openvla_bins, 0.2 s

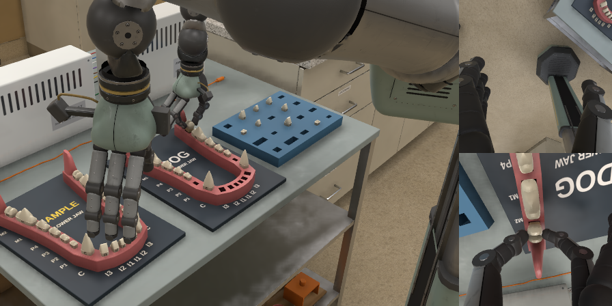R -108 -85 1623, -8 84 54, -79 28 -54, 17, tips 0 -18 145, 23 95 135, 0 16 147, -23 97 134. L -131 52 796, -5 84 54, 18 -52 83, 126, tips 0 76 145, 23 -74 147, 0 -74 147, -23 -74 147. Base. Camera 882, 5 -84 -54

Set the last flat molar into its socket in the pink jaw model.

128 130 130 128 128 128 3 128 128 128 128 128 128 128 128 128 128 128 128 128 128 128 128 128 128 255 128 128 128 128 128 128 128 128 128 128 128 128 128 128 128
